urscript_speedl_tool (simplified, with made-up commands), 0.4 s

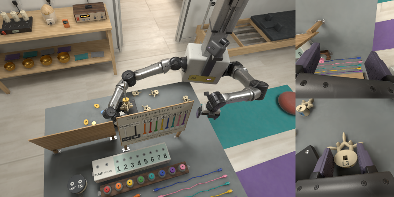R -65 1225 569, 83 52 -21, -25 0 -97, 48. L 411 975 520, 0 100 0, 100 0 -7, 94. Base. Camera 1258, 5 84 54, 100 -5 0

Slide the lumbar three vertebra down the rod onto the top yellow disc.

right: speedl(in_tool([0.009, 0.000, -0.005, 0.00, 0.00, 0.00]), a=5)
right: rq_move(160)
left: speedl(in_tool([0.000, 0.000, 0.000, 0.00, 0.00, 0.00]), a=5)
left: rq_move(0)
set_base([0.000, 0.000, 0.000])
